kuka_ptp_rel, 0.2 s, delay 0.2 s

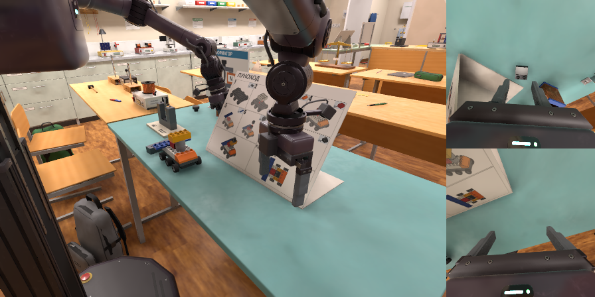R joints 85 58 -106 98 -70 -5 129, 457 -304 112, 0 0 -100, 0 -100 0, 110. L joints 79 43 -109 82 -46 -3 85, 563 204 63, 21 -20 -96, 69 73 0, 47. Torso joints 775. Base. Camera 190 -657 402, 34 83 -44, 92 -39 -2

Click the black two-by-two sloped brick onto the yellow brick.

L: PTP_REL {A1 -2.17, A2 -1.34, A3 -0.12, A4 -2.47, A5 1.78, A6 -0.18, A7 -0.57}
